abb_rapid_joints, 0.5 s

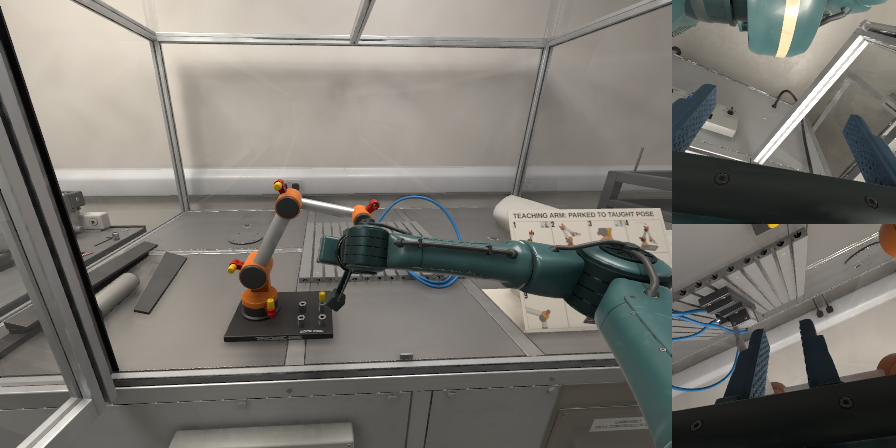R joints 95 54 -90 111 36 -74 92, 602 -269 202, 85 -20 -48, 34 91 23, 28. L joints 17 141 49 112 -15 113 -133, 152 209 419, 2 11 -99, 11 99 11, 110. Torso joints 342. Base. Head -24 19. Camera 114 -39 463, 86 -39 -32, -41 -91 0
T_ROB_R: MoveAbsJ [95.3,54.3,-89.9,111.5,35.5,-74.3,92.5], vmax, fine, tool0;
T_ROB_R: g_MoveTo 27.8;
T_ROB_L: MoveAbsJ [17.5,141.1,48.6,112.1,-15.2,113.4,-133.1], vmax, fine, tool0;
T_ROB_L: g_MoveTo 110.0;
Set_torso [342.4];
Set_base [0.0,0.0,0.0];
Set_head [-24.4,18.9];

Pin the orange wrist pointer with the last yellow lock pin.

T_ROB_R: MoveAbsJ [96.7,46.0,-90.8,92.5,59.8,-72.2,69.9], vmax, fine, tool0;
T_ROB_L: MoveAbsJ [17.5,141.1,48.6,112.2,-15.2,113.4,-133.1], vmax, fine, tool0;
